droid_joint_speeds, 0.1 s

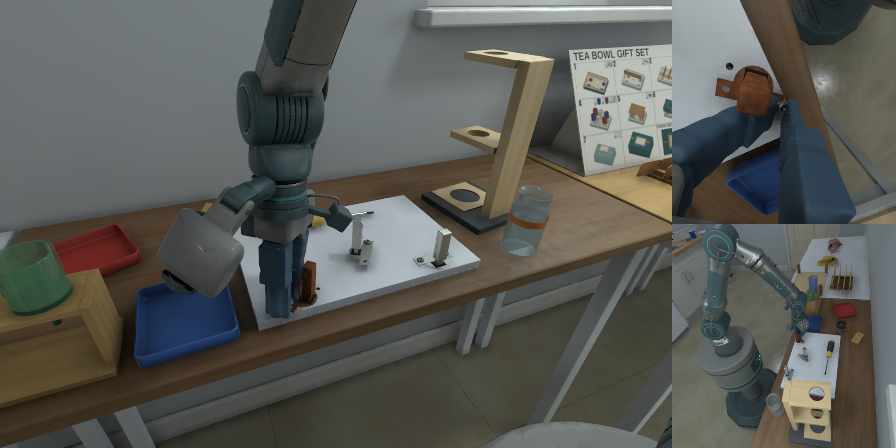R joints -8 22 124 13 40 -43, 430 93 28, -11 13 -99, -65 74 17, 9. Torso joints 55. Base. Camera 88 210 378, 73 -43 -53, -50 -86 1

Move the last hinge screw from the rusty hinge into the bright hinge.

[0.00, -0.05, -0.01, -0.02, 0.06, 0.02, 0.91, 0.000, 0.000, 0.000, 0.00]
